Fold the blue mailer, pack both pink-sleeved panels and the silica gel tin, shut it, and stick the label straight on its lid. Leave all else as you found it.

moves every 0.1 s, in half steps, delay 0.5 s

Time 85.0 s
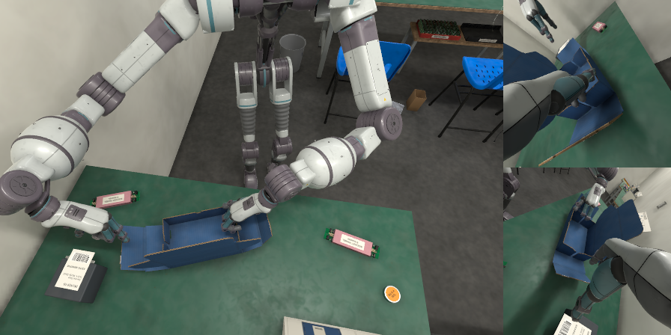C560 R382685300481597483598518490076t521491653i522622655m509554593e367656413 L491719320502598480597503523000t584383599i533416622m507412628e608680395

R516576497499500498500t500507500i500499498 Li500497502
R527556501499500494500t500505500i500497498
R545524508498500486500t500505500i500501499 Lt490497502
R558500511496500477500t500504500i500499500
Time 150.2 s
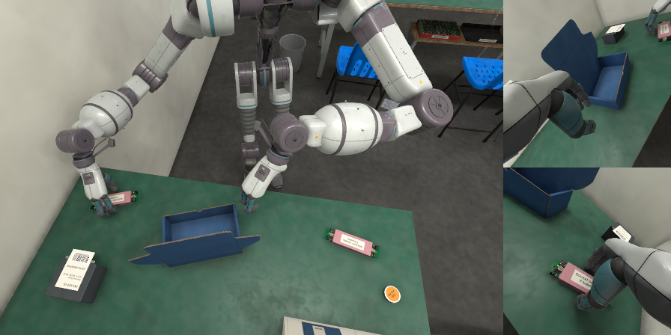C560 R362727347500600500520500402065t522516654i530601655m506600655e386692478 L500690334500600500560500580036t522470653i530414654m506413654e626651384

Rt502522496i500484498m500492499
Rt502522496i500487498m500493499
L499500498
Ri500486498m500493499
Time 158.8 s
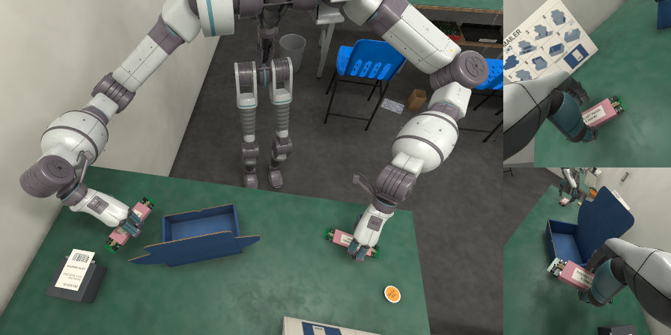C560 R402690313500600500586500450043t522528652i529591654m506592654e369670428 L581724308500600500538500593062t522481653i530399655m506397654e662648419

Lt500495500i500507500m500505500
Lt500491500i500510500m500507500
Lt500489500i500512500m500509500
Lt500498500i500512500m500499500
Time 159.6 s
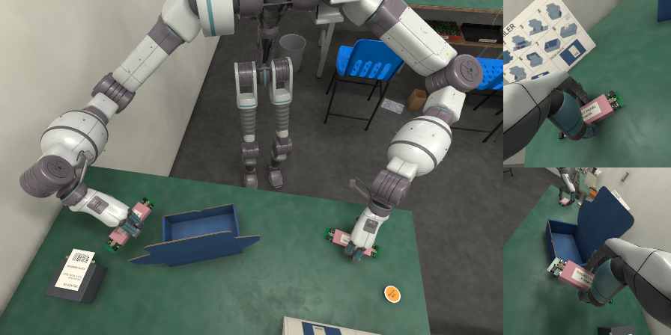C560 R402690313500600500586500450043t522528652i529591654m506592654e369670428 L581728308500600499537501593048t521477653i530407655m506409655e661650419

Lt502476495i500515497m500510498
hold
L500504500
L500496500
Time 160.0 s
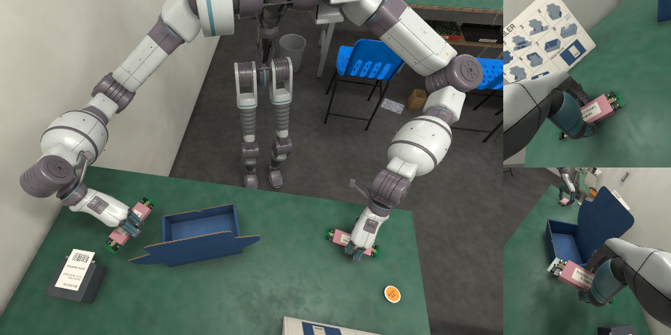C560 R402690313500600500586500450043t522528652i529591654m506592654e369670428 L582728308500600499537501593044t521475653i530411655m506410654e662650419

L500486500
L500474500
L500464500
L500448500
L500442500e511470495
L500462500
L500490500
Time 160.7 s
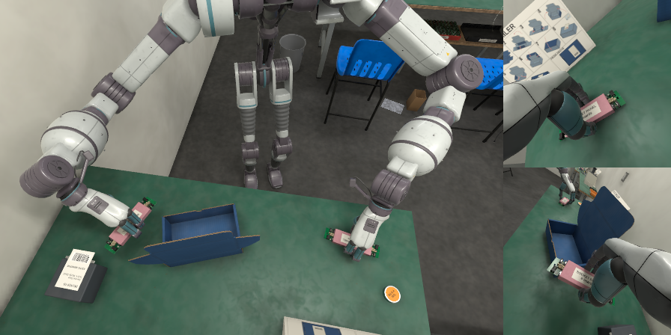C560 R402690313500600500586500450043t522528652i529591654m506592654e369670428 L582726308500600500537500593043t522475653i530411654m505411655e662649419

hold
hold
hold
L494498505500498500500
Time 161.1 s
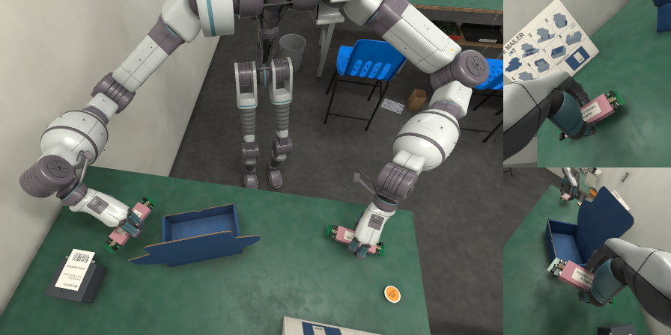C560 R402690313500600500586500450043t522528652i529591654m506592654e369670428 L582716308500600499537501593043t522475653i530411654m505411655e664645419

L463488519500494500500
L429476537500490500500
L409470546500488500500
L408470548499488498500
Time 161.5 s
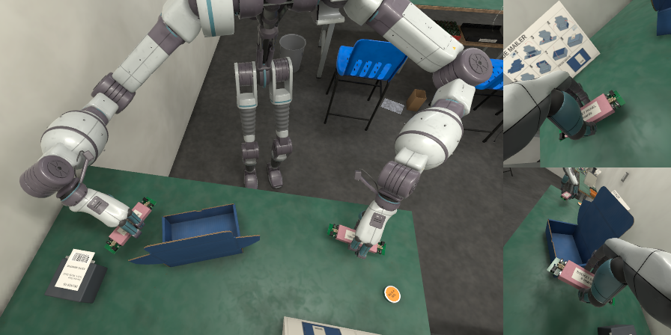C560 R402690313500600500586500450043t522528652i529591654m506592654e369670428 L582715308500600500537500593043t522475653i530411654m505411655e664644419

L410472548501488497500e472520471
L411472547502488499500e466518465
L409470546500488500500t500476494e460522461
L408472544500488500500e452526456
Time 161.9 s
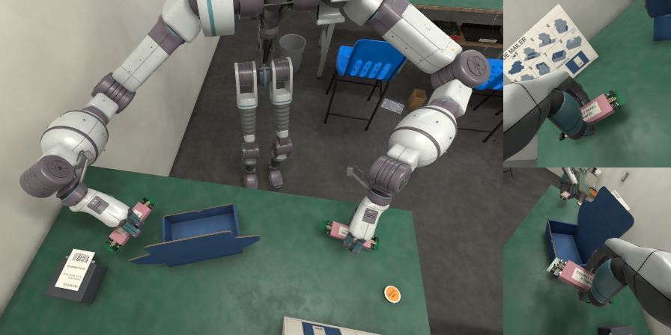C560 R402690313500600500586500450043t522528652i529591654m506592654e369670428 L574713312500600500534500594043t522475653i530411654m505411655e663646418

L405474537500488500500e439528448
L400478528502488499500e427528441
L397484516502488499500e414530436
L396486503499488498500e404528434
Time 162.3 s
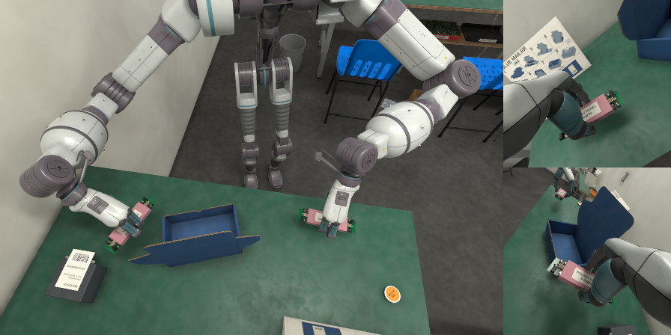C560 R402690313500600500586500449043t522528652i529591654m506592654e369670428 L554706322500600500524500597043t522475653i530411654m505411655e657650412

L395492491499488498500e398524434
L395496482500488500500e392520437
L396498479500488500500e391516444
L397500476500488500500e390512451
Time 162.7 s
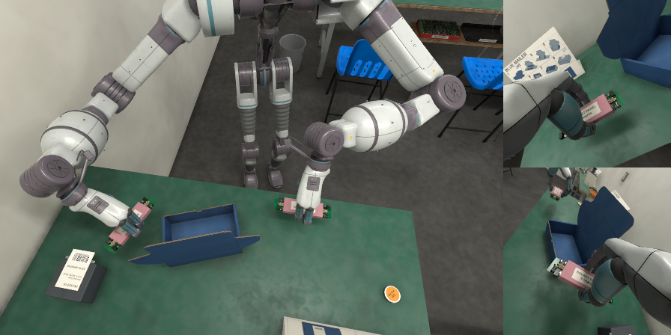C560 R402690313500600500586500450043t522528652i529591654m506592654e369670428 L534701330500600500515500599043t521475653i530411654m505411655e644657402

L399498476499488498500e390508456
L399500476499488498500e390506460
L399498476498488501500e390504466
L399496476498488501500e390498471
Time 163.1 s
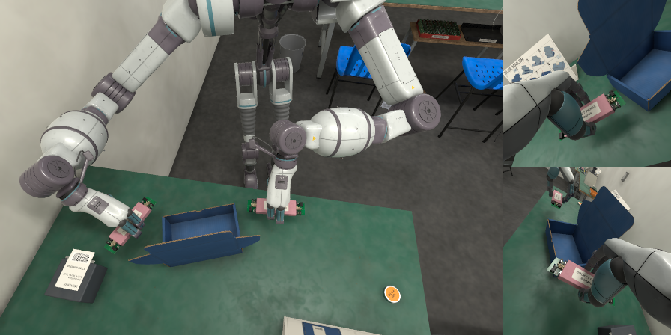C560 R402690313500600500586500450043t522528652i529591654m506592654e369670428 L512699329500600500506500600043t521475653i530411654m505411655e623662388

L399498476498488501500e389494478
L399500476497488499500e390486480
L399504476497488499500e396458470
L404516478498488501500e410432462
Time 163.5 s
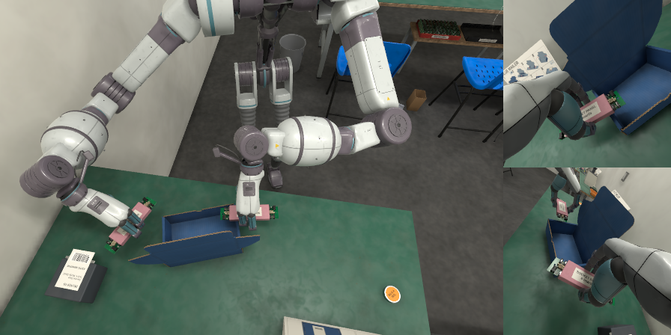C560 R402690313500600501586500450043t522528652i529591654m506592654e369670428 L487699323500600501495499600043t521474653i530411654m505411655e593664377

L432538480496492502500e437446473
L464564488498496501500e463490497
L488582497e484526514
L499582498e497534517
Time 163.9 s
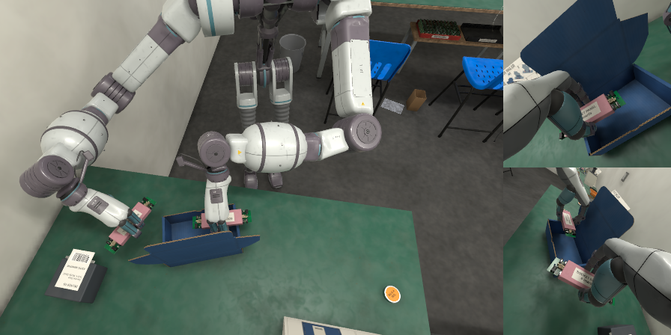C560 R402690313500600500586500450043t522528652i529591654m506592654e369670428 L465699317501600501486499599043t521474653i530411654m505411655e568660371

L504560498e504526514
L503538501t502476495m501510497e504516509
L502524499
L502522499t501482497i500511498m501508498
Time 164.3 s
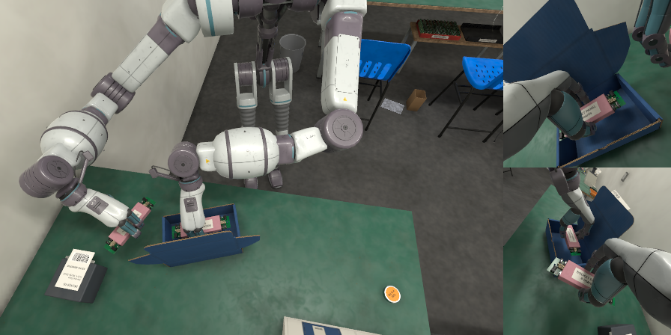C560 R401690313500600501586500450043t522528652i529591654m506592654e369670428 L452709314501600501480500598043t521474653i530411654m505411655e557655369

L501514502t500494499i500504499m500503499
Lt499500500i500499500m499500500
Lt500500499m499499500
Lt500500499i500499500m500499500
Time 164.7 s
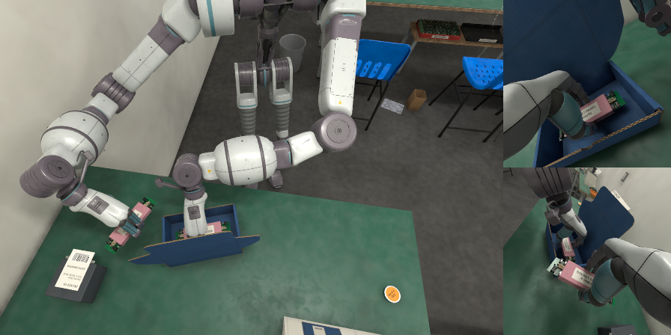C560 R402690313500600500586500450043t522528652i529591654m506592654e369670428 L452720314501600500480500598043t521474653i530411654m506411655e557659371

Lt500500499i500499500m500499500
Lt500502500i500497500m500497500
Lt500505501i500493500m500493500
Li500495500m500494500
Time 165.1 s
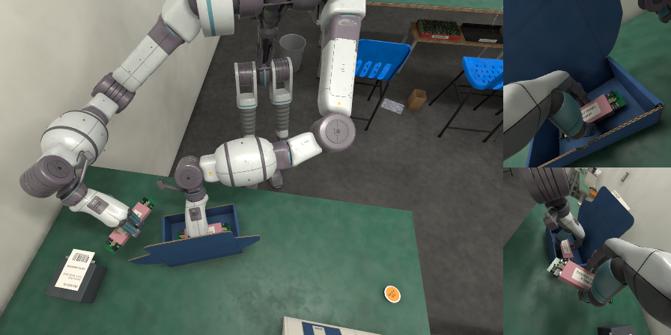C560 R402690313500600500586500450043t522528652i529591654m506592654e369670428 L452723314500600500480500598045t521476653i530411654m506410655e557660372

Lt501503501m500497500
Lt501500500
hold
hold
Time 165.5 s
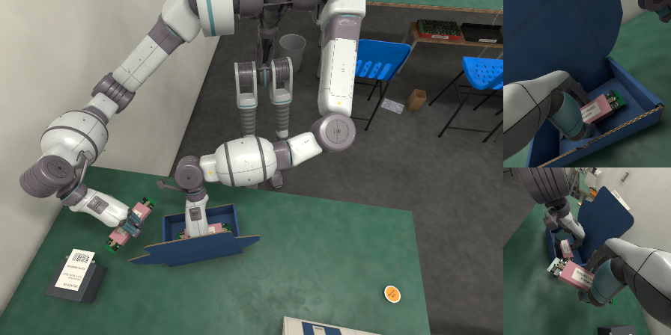C560 R402690313500600500586500450043t522528652i529591654m506592654e369670428 L452723314500600500480500598050t521478652i530408655m505408655e557660372

hold
hold
L501500497
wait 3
Rt503525494i500484496m501491498 L500458504
Rt503523495i500485497 L500416509e509468481
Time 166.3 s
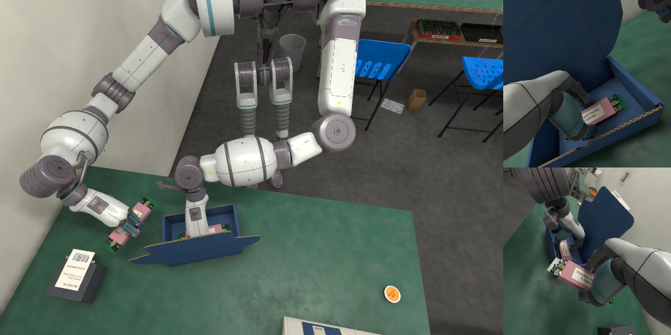C560 R402690313500600500586500450043t522528652i529591654m506592654e369670428 L452723314500600500480500598057t521481653i530404655m505403655e557660372

R500498500t502522495m501492498 L507396510e516456477
R505502502500502500500i500486497 L521406512t500501500i500498500m500499499e528450474
R533504500500516500500t501522495e513522509 L551432516t500505500i500495500m500495499e556460479
R564510502500530500500t501521495i499487497m500493498 L580460521t500508500i500492500m500492500e582480491
R582510502500536500500 L598484522t500510500i500490500m500490500e596498503
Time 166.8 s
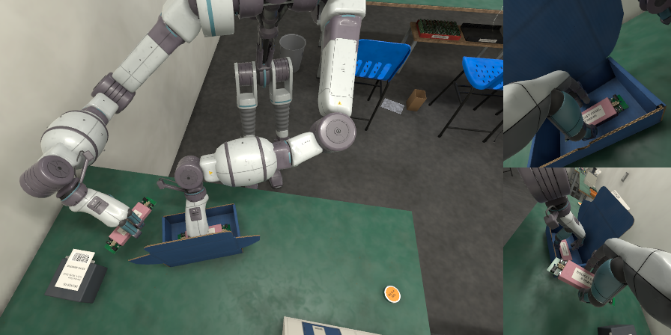C560 R402690313500600500586500450043t522528653i529591654m506592654e369670428 L452717314500600500480500598057t521481653i530404655m505403655e559657370

R582508502498536501500 L599492521i500493500e598502508
R580510503498536501500m500493499 L600502523e599506514
R578512502500536500500 L600500523e599502519
R580510501500536500500 L600500523e598500523
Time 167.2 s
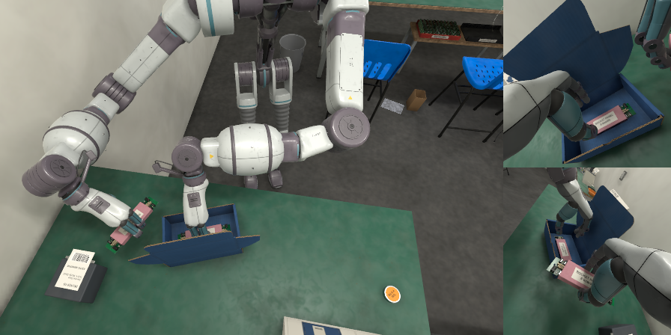C560 R406691313500600500582500443043t523528653i530591654m506592654e372674430 L459700317500600499480501598062t521483653i530401655m505400654e570650366

R580512501500536500500t501520495 L600502523e598498528
R580512503498536501500 L602502522e598496532
R580512501498536501500 L602500522e596494538
R573518502500536500500 L600502523e595492540
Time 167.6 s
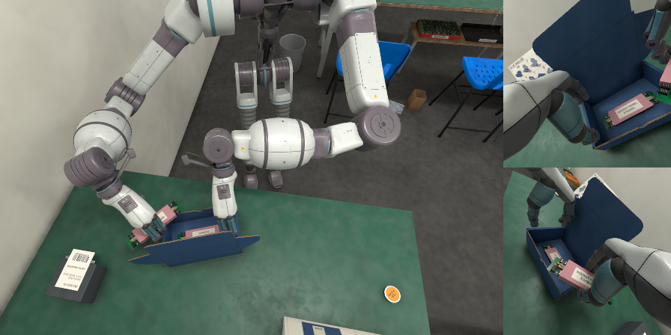C560 R424693313500600500563500422043t523528653i529591654m506592654e378681432 L481699322500600499480501598079t521491653i530392655m505392654e592650369

R562526501500534500500 L599502519e594488543
R544550500498522501500 L599504510e592486548
R527570501 L601504500t500498500i500502500m500502500e589484552
R512584503 L598506484t500496500m500501500e582482551
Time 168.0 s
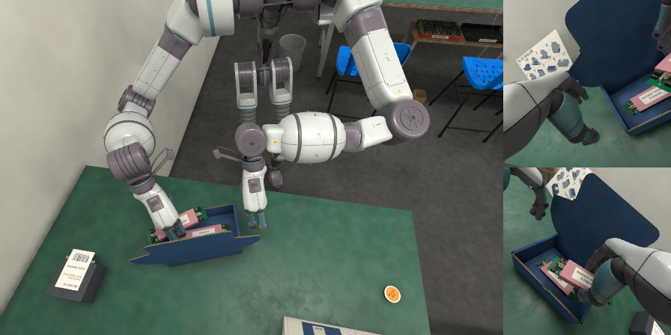C560 R440696313500600500539500408043t523528653i529591654m506592654e387690430 L503699327500600499480501598079t521492653i530392655m505392654e613650376

R503584503 L593508469t500492500i500504500m500502500e572480547
R498562501 L588510451t500499500i500501500m501500500e557478538
R498536501500500500500 L581512441m500501500e545480532
R500524500 L577514437e536484526
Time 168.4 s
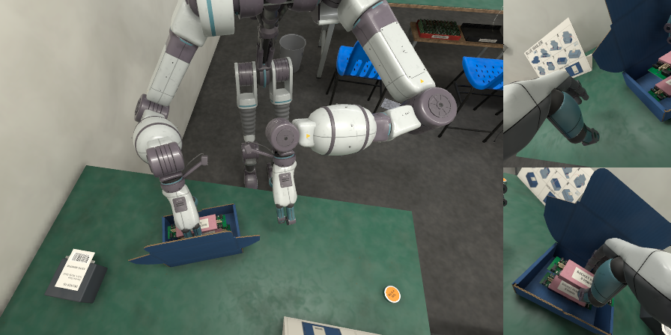C560 R452702313500600500520500402043t523528653i529591654m506592654e396696430 L521699330500600499481501598079t521492653i530392655m505392654e628648384

R500522500t500515497i500490499m501495499 L576514435t500502500m500501500e530486522
R500514500t500505499i500497499m500498499 L575516433e524488520
Rt500499500i500501500m500501500 L574512431e520488515
L574514431e517490512
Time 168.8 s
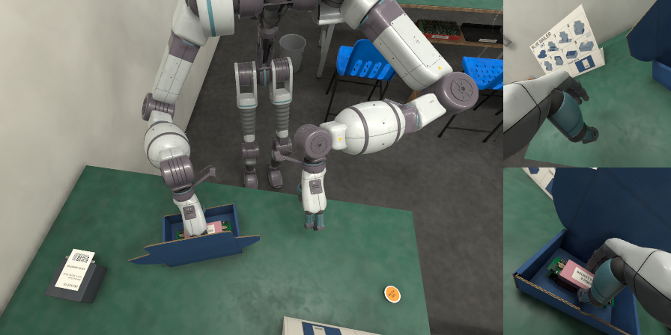C560 R453718314500600500520500402043t523528653i529591654m506592654e399700436 L542701324501600500481500598071t521486653i530395655m506393654e644644394

Rt500499500i500501500m500501500 L574516431e513492509
Ri500501500m500501500 L574512431e510490507
Rt500498500i500503500m500503500 L572512432e505492502
Rt500496500i500504500m500504500 L573512434e502494499
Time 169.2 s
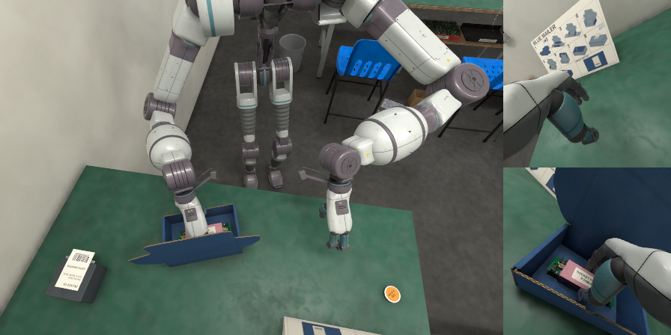C560 R453722314500600500520500402045t523527653i529592654m506592654e400701438 L560704308501600501480500598074t521489653i530395655m506394654e651639399

Ri500503500m500503500 L573514434e498496496
Rt500496500i500501500m500501500 L572514432e494496492
R500496500500498500500t499497500i501500500 L572516432e490498487
R500468500500490500500 L574514431498500501500e486498484
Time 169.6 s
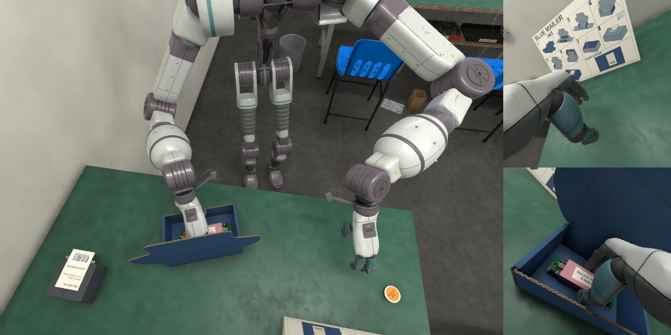C560 R453723314500600500520500402048t523525653i529594654m506593654e400701438 L574707295501600501480500598074t521489653i530395655m506394654e653638400

R499438498500482500500 L569512438e484498483
R499422498500476500500 L542506461
R498422501502476499500t500502500m500498500
R494420501502474499500t500503500i500496500m500496500 L500502500
